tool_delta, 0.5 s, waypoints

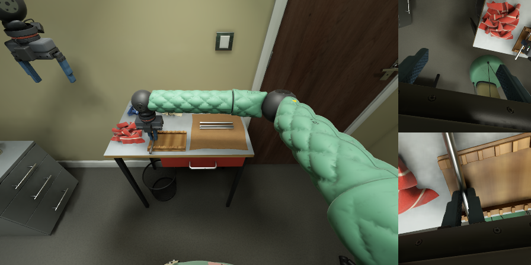R -215 585 524, 0 100 -1, 100 0 -1, 11. L -498 281 524, 0 100 0, 100 0 0, 110. Base. Head 0 46. Camera 1419, 0 72 69, 100 0 0

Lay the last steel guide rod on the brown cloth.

R505511468500500496489 L500500500500500500500 B500500500
